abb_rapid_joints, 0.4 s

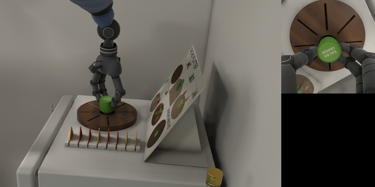R joints 118 11 -115 106 -60 20 47, 689 104 74, 1 7 -100, -75 66 3, 45, tips 0 -34 176, 15 35 178, -15 31 178. Torso joints 587. Camera 839 -1066 607, -3 92 -39, 100 6 6
MoveAbsJ [118.1,11.1,-115.4,106.4,-59.6,19.7,47.1], vmax, fine, tool0;
g_MoveTo 44.7;
Set_thumb [0.0,-34.0,176.3];
Set_index [15.2,35.2,177.8];
Set_middle [-15.2,31.2,177.5];
Set_torso [586.9];

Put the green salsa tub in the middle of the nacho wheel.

MoveAbsJ [117.1,10.6,-115.9,106.3,-59.4,18.2,47.2], vmax, fine, tool0;
g_MoveTo 30.0;
Set_thumb [0.0,-25.7,173.9];
Set_index [15.2,25.2,175.8];
Set_middle [-15.2,27.4,176.6];
